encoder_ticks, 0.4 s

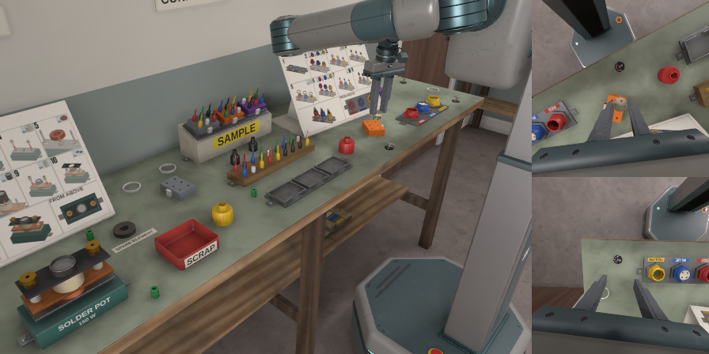R joints 99 98 -117 128 -102 76 -140, 339 -520 126, 0 0 -100, 12 99 0, 62. L joints 74 13 -99 128 70 -91 98, 358 -12 99, 0 1 -100, 31 95 1, 32. Torso joints 776. Base. Camera -319 1212 651, 60 -61 -52, -72 -70 0
3170,3157,718,3509,882,2917,450,62,2889,2194,925,3505,2846,1017,3163,32,776,0,0,2048

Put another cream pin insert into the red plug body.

3170,3157,718,3510,882,2916,450,62,2878,2010,943,3340,2865,1009,3147,29,776,0,0,2048
